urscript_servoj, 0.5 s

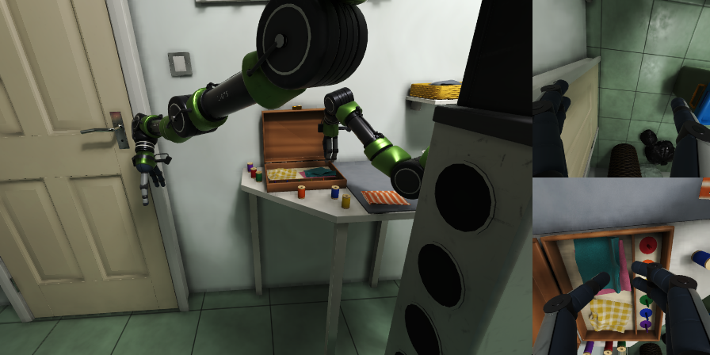R joints -28 30 97 -19 -88 -158, 620 19 882, 5 0 -100, -100 1 -5, 28, tips 0 -23 146, 12 21 147, -12 22 147. L joints 42 64 21 -28 -115 -47, 529 683 818, 0 0 -100, -100 0 0, 126, tips 0 75 145, 12 -74 147, -12 -74 147. Torso joints 494. Base. Camera -313 316 1200, 92 -5 -39, -7 -100 -4
servoj([-0.4827, 0.5152, 1.7006, -0.3286, -1.5329, -2.7534]) # right
rq_move(199) # right
set_thumb([0.000, -0.023, 0.146]) # right
set_index([0.012, 0.021, 0.147]) # right
set_middle([-0.012, 0.022, 0.147]) # right
servoj([0.7270, 1.1232, 0.3721, -0.4897, -2.0063, -0.8190]) # left
rq_move(0) # left
set_thumb([0.000, 0.075, 0.145]) # left
set_index([0.012, -0.074, 0.147]) # left
set_middle([-0.012, -0.074, 0.147]) # left
set_torso([0.494])
set_base([0.000, 0.000, 0.0000])

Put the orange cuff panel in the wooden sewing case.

servoj([-0.4623, 0.4390, 1.8299, -0.3283, -1.5826, -2.7725]) # right
rq_move(202) # right
set_index([0.012, 0.022, 0.147]) # right
set_middle([-0.012, 0.021, 0.147]) # right
servoj([0.7269, 1.1215, 0.3763, -0.4902, -2.0083, -0.8200]) # left
set_base([0.000, 0.000, 0.0004])
